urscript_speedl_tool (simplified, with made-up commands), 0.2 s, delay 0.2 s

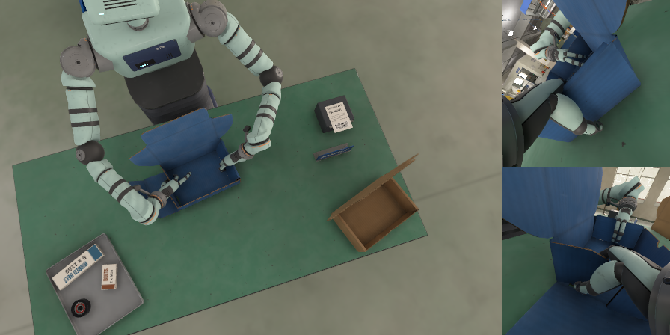R -311 1237 268, -18 81 55, 91 -8 40, 46, tips 12 25 105, 18 53 106, 4 114 98. L -81 1236 326, -12 99 -7, 87 14 48, 44, tips 13 -11 105, 18 -68 106, 4 -68 105. Base. Camera 1259, 0 97 25, 100 0 0

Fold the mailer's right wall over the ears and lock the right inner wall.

right: speedl(in_tool([0.000, 0.000, 0.000, -0.04, -0.03, -0.03]), a=5)
right: rq_move(101)
right: set_thumb([0.000, 0.000, 0.000])
right: set_index([0.000, 0.000, 0.000])
right: set_middle([0.000, 0.010, -0.013])
left: speedl(in_tool([0.000, 0.000, 0.000, 0.00, 0.00, 0.00]), a=5)
left: rq_move(117)
left: set_thumb([0.000, 0.000, 0.000])
left: set_index([0.000, 0.000, 0.000])
left: set_middle([-0.005, 0.006, 0.001])
set_base([0.000, 0.000, 0.00])
